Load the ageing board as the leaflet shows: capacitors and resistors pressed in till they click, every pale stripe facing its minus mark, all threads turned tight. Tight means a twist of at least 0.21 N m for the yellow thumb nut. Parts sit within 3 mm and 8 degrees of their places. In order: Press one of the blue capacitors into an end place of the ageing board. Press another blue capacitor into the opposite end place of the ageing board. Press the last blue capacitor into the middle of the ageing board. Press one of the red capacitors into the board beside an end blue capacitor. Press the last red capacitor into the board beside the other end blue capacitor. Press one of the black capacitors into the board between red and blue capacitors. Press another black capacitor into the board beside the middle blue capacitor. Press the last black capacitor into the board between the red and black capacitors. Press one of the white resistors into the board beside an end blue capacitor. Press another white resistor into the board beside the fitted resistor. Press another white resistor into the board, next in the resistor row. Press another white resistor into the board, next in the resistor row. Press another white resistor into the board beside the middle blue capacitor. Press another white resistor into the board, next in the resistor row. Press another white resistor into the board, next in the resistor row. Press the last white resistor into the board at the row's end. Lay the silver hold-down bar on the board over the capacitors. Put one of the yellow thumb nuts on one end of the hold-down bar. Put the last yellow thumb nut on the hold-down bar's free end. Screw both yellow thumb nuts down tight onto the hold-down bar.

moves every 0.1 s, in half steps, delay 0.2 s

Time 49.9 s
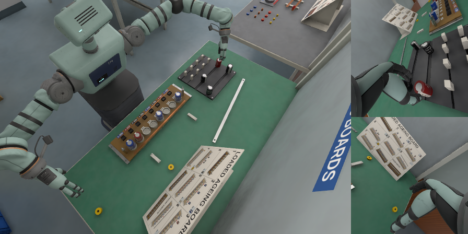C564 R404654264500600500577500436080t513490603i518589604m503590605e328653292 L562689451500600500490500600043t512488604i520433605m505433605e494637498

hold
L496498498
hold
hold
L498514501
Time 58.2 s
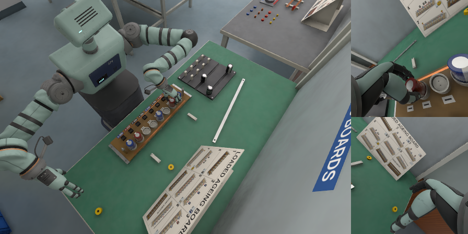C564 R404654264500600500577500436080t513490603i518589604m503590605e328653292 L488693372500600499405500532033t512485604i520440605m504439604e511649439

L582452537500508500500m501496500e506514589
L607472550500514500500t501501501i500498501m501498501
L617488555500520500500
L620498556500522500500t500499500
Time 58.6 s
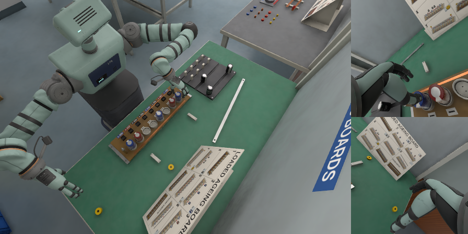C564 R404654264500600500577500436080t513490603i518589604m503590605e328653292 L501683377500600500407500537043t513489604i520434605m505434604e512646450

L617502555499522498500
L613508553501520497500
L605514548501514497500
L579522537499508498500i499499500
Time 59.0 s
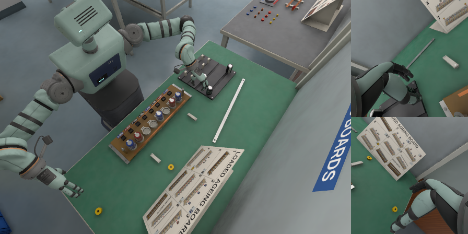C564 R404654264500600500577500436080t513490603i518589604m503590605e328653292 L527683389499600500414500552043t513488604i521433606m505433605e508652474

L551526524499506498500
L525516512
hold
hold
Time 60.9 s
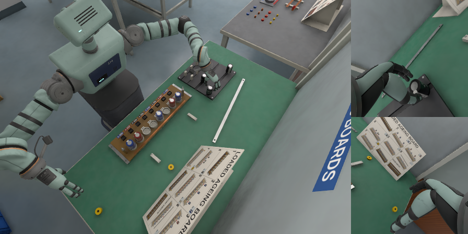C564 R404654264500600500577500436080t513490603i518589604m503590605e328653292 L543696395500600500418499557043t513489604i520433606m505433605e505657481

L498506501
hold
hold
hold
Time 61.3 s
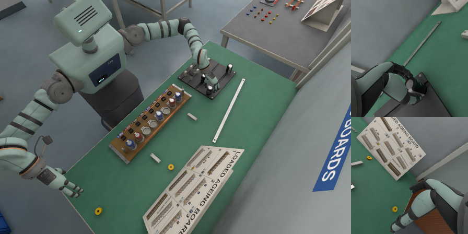C564 R404654264500600500577500436080t513490603i518589604m503590605e328653292 L543699395500600500418500557043t513489604i520433606m505433605e505659481

Lt500495500i500505500m500505500
hold
Lt500495500i500505500m500505500
Lt500496500i500506500m500505500
Lt500496500i500506500m500505500
L499496503t500501500i500506500m500506500
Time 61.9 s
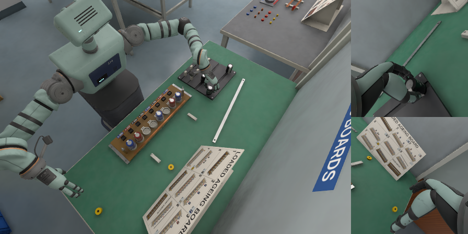C564 R404654264500600500577500436080t513490603i518589604m503590605e328653292 L543699395500600500418500557034t513484604i520437606m505438605e505659481

Lt501489498i500506498m500505498
Lt502476494i499510497m500509496
Lt503466488i498514495m500512494
Lm499513494
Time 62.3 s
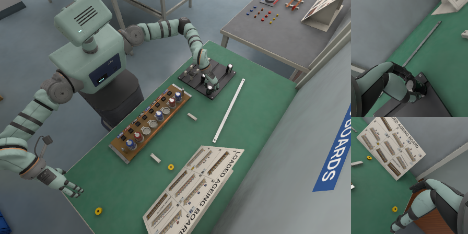C564 R404654264500600500577500436080t513490603i518589604m503590605e328653292 L543699395500600500418500557030t513485605i520442606m505442606e505659482

L497484502t503468488i498517495m499515494
L496462501m499516494
L480442491499498498500
L453430476500496500500
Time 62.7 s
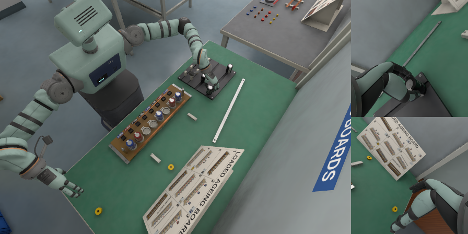C564 R404654264500600500577500436080t513490603i518589604m503590605e328653292 L543698395500600500418500557027t513481604i520441605m505442605e505658482

L427432462500494500500
L409444452500492500500
L398454447500488500500
L392464444501486502500
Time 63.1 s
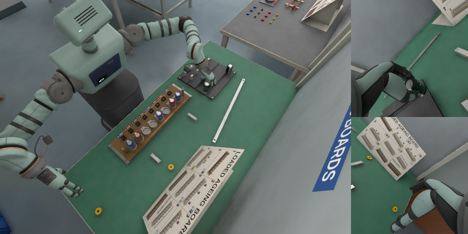C564 R404654264500600500577500436080t513490603i518589604m503590605e328653292 L533685390500600500416500555027t513481604i520442605m504442605e507653477

L389470443501486502500
L389472443500484500500
L392476444500486500500
L390482445498488501500
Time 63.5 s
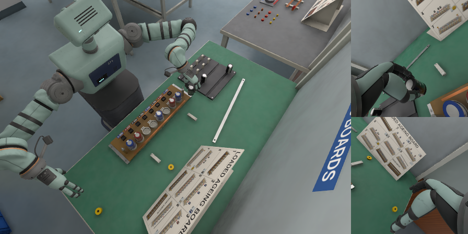C564 R404654264500600500577500436080t513490603i518589604m503590605e328653292 L511677378500600500411500546027t513481604i520442605m504442605e511647460

L400506449498488501500e481462391
L418540458501490502500
L442560473e485508433
L472560490498498501500e495522467
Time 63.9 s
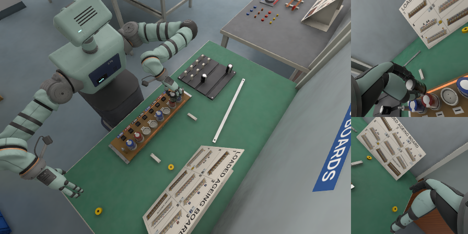C564 R404654264500600500577500436080t513490603i518589604m503590605e328653292 L488676366501600500407501536027t513481604i520442605m504442605e509635435

L492542498e501528487
Le501516497
L498500504
hold
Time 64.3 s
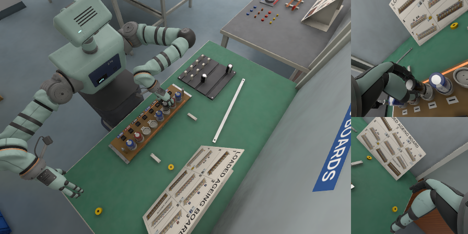C564 R404654264500600500577500436080t513490603i518589604m503590605e328653292 L480688362500600500406500534027t513481604i520442605m504442605e507638425

L499498503
hold
hold
L502496503
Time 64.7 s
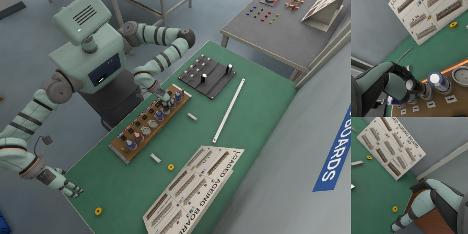C564 R404654264500600500577500436080t513490603i518589604m503590605e328653292 L480688362500600500406500534027t513481604i520442605m504442605e507638426

hold
L501496504
hold
hold
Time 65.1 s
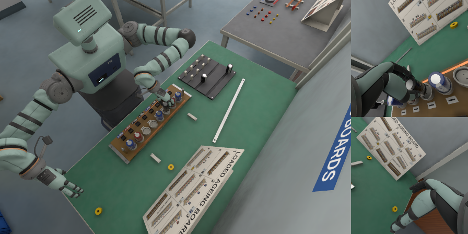C564 R404654264500600500577500436080t513490603i518589604m503590605e328653292 L480688362500600500406500534027t513481604i520442605m504442605e507638426

L497510502498498501500
L496520501497498502500
L497518502
L499514503
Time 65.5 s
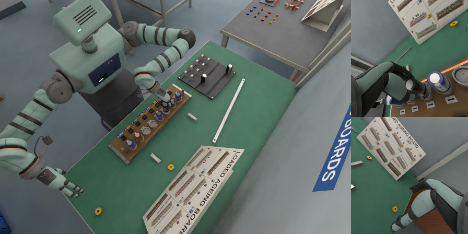C564 R404654264500600500577500436080t513490603i518589604m503590605e328653292 L480690362500600499406500533027t513481604i520442605m504442605e507639426

L499514503
L498514501
L499516503
L499518503
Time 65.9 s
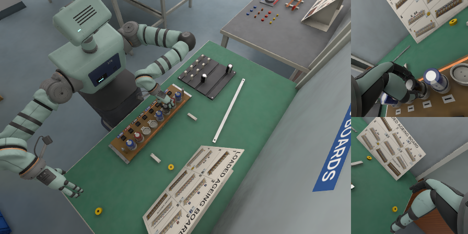C564 R404654264500600500577500436080t513490603i518589604m503590605e328653292 L480694362499600499406500533027t513481604i520442605m504442605e507642426

hold
hold
hold
L499504503t503476492i498513496m500512495
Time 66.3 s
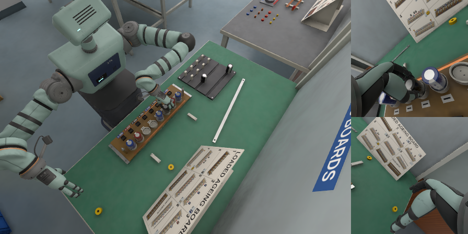C564 R404654264500600500577500436080t513490603i518589604m503590605e328653292 L480695362500600499406500533027t512481604i520442605m504442605e507643425

L499500503t501491498i499504499m500504499
L499498503t500501500i500499500m500499500
L499490503t500501500
L502468506502500499500t500501500i500498500m500498500
L510446515502498499500t500501500i500498500m500498500e503468515
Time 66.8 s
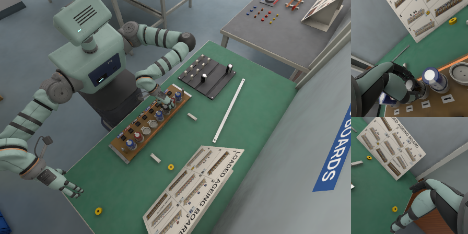C564 R404655264500600500577500436080t513490603i518589604m503590605e328653292 L480695362499600499406500533030t512484604i520441606m504441605e507643426

L539442546502494499500t500504500i500495500m500494500e515474560
L573450574500490500500t500506500i500493500m501493500
L590466594500484500500t501504500m501495500
L596480602500478500500
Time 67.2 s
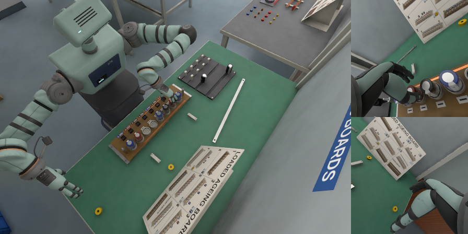C564 R404654264500600500577500436080t513490603i518589604m503590605e328653292 L486685368500600500405500531037t512486604i520437606m504436605e509637432

L597488601502472499500i500499500
L598492603502468499500t500499500
L598498603502470499500
L598502603502472499500
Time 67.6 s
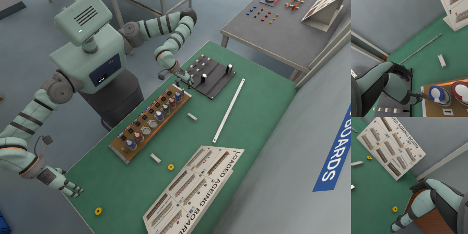C564 R404654264500600500577500436080t513490603i518589604m503590605e328653292 L507681389500600499401500513044t513489604i520433606m505433605e510635460

L595510598502478499500
L589518592500484500500
L565528570500488500500
L538534544
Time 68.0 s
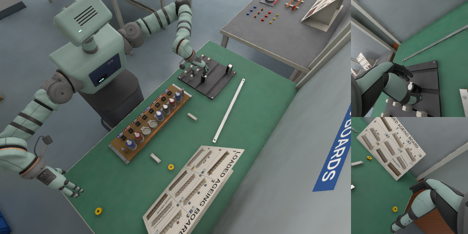C564 R404654264500600500577500436080t513490603i518589604m503590605e328653292 L528683411499600500400499495043t513488604i520433606m505433605e502633483

L519524521501498497500
hold
hold
hold
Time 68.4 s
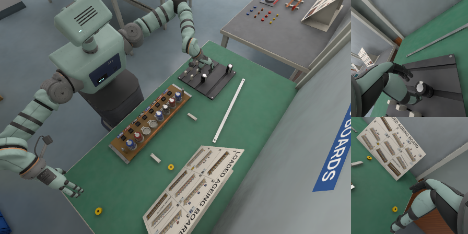C564 R404654264500600500577500436080t513490603i518589604m503590605e328653292 L536689419500600500400500491043t513488604i520433606m505433605e498633491

hold
hold
L497498499
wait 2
L497496502
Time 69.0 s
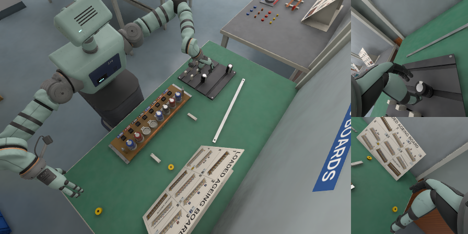C564 R404654264500600500577500436080t513490603i518589604m503590605e328653292 L536689419500600500400500491043t513488604i520433606m505433605e498633491

hold
L498500501
L501516502
L503530501
L500536500
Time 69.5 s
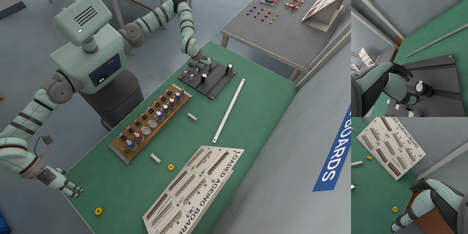C564 R404654264500600500577500436080t513490603i518589604m503590605e328653292 L535689419500600500400500491043t513488604i520433606m505433605e498633491

L498534501
L498524501
L499512503
L498504501
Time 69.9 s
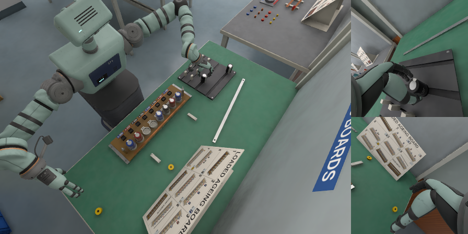C564 R404654264500600500577500436080t513490603i518589604m503590605e328653292 L536697419500600500400500491043t513488604i520433606m505433605e500636490

hold
L498498501
hold
Lt500497500i500503500m500503500
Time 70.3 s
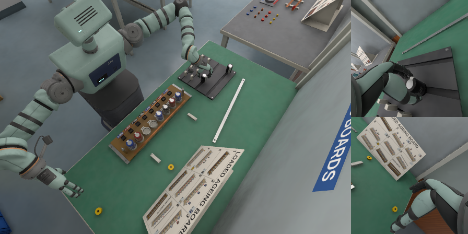C564 R404654264500600500577500436080t513490603i518589604m503590605e328653292 L536699419500600500400500491043t513488604i520433606m505433605e500637489

Lt500495500i500505500m500505500
Lt500495500i500505500
Lt500496500i500506500m500505500
Lt500496500i500506500m501505500
Lt500496500i500506500m501505500
Lt500500499i500502500m501500500
